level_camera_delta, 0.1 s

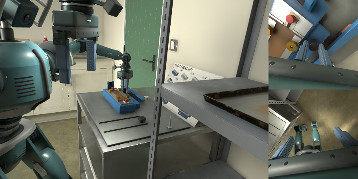R -116 98 408, 0 100 0, -21 0 -98, 110. L -46 393 1206, -1 100 -1, 63 1 77, 30. Base. Camera 481, 2 31 95, 100 -5 0

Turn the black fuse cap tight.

R500500500 L500500500501455501500
